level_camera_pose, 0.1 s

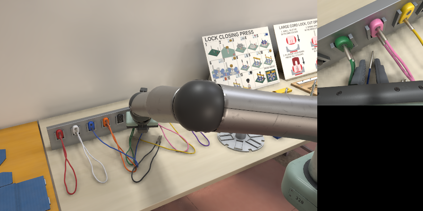R -62 590 863, -4 81 59, 100 0 6, 18. Camera 606, 0 49 87, 100 0 0
R484647466496581559600500506018

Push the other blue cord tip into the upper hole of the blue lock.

R484648466497581559600500506019
